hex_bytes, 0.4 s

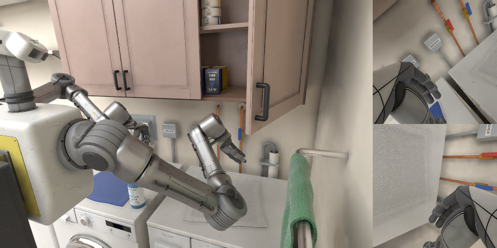R 213 490 920, 73 64 -24, -7 41 91, 34, tips 14 25 134, 25 76 135, 6 76 136, -11 77 131. L -238 449 1045, 2 100 5, -50 5 -86, 34, tips 14 -25 134, 25 -76 135, 6 -76 135, -11 -77 131. Camera 754, -2 32 95, 100 5 0

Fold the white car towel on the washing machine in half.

92077DA2D714ADB9F1AC3800800800800800800800800800800800800B9086196E8117EA837AB6800800800800800800800800800800800800
